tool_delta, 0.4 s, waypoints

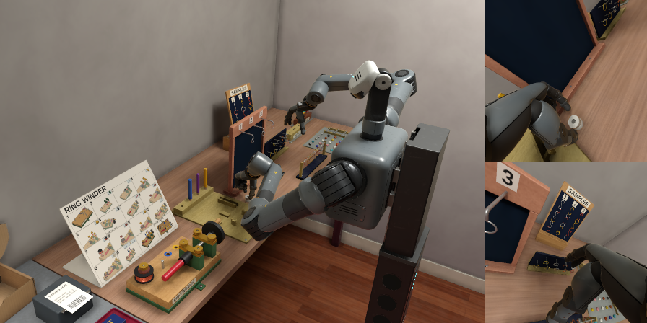R 269 854 1965, -1 100 0, -50 -1 87, 96, tips 17 -11 122, 29 104 124, 6 105 125, -13 40 67. L 56 1031 1673, 1 100 0, 53 0 -85, 23, tips 17 -19 124, 26 -74 125, 6 -43 75, -13 -41 67. Base. Camera 1069, 2 47 88, 100 -4 0

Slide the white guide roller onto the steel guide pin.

R500500500500500500499t500500500i500500500m500500500r500500499 L500500520500500500501t500500500i500500500m500500499r500500500 B500500500
